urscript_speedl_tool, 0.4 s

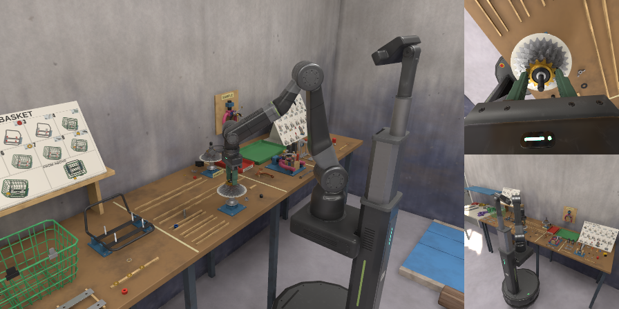R -9 666 1342, 0 100 0, -43 0 90, 49. Base. Camera 812, 0 38 93, 100 1 0

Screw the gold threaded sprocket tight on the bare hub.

speedl(in_tool([0.001, 0.001, -0.006, 0.01, 0.00, -0.77]), a=5)
rq_move(142)
set_base([0.000, 0.000, 0.000])
